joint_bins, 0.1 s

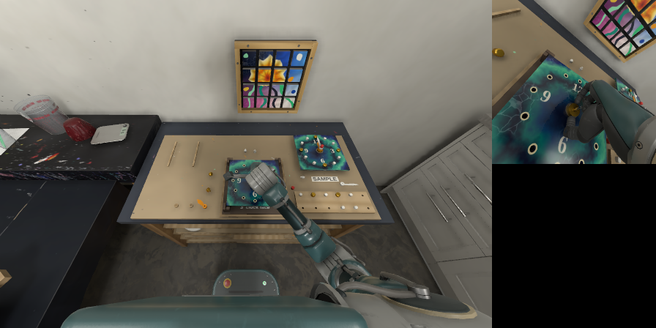R joints 14 17 -37 117 -4 -90 44, 474 -40 855, 1 0 -100, 100 -8 1, 18, tips 18 24 107, 17 69 108, 6 45 63, -10 43 56, -22 42 50. Torso joints 743. Base. Head 0 54. Camera 126 -2 1454, 59 0 -81, 0 -100 0

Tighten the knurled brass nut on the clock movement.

130 132 129 127 139 133 118 51 128 128 128 128 128 128 128 128 130 128 126 130 128 127 132 128 128 128 128 128 128
